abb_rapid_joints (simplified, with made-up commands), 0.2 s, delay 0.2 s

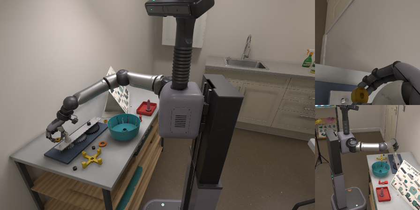R joints 92 31 71 74 -95 -38 18, 631 -56 109, 0 -1 -100, 86 51 0, 19, tips 12 22 104, 20 54 106, 5 54 105, -9 36 47. Torso joints 792. Base. Camera 136 623 688, 0 -88 -47, -100 -1 3
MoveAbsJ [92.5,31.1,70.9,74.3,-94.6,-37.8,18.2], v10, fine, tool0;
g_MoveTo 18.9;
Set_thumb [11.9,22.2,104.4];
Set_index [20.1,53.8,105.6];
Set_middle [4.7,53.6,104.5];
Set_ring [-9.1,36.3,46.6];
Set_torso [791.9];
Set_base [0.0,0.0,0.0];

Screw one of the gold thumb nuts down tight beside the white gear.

MoveAbsJ [89.1,31.3,72.3,73.1,-94.3,-36.0,16.8], v80, fine, tool0;
g_MoveTo 4.0;
Set_thumb [13.6,35.3,101.3];
Set_index [18.7,45.1,102.9];
Set_middle [5.5,50.4,103.9];
Set_torso [793.5];
Set_base [-0.2,0.2,0.0];
